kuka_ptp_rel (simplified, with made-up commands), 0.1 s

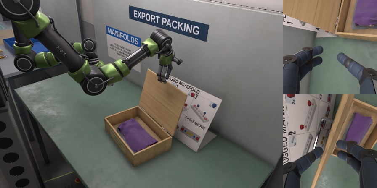R joints -2 25 92 18 -80 155, 658 -169 331, 0 0 -100, -87 -50 0, 26, tips 0 -22 146, 12 21 147, -12 21 147. L joints -17 -12 120 20 -100 21, 455 60 253, 65 -27 -71, -76 -21 -61, 26, tips 0 22 146, 12 -21 146, -12 -22 146. Torso joints 841. Base. Camera 102 -1004 871, 38 75 -54, 90 -45 1

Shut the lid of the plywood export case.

R: PTP_REL {A1 0.07, A2 -1.59, A3 2.67, A4 -0.23, A5 -1.82, A6 0.44}
R: GRIP(26.0)
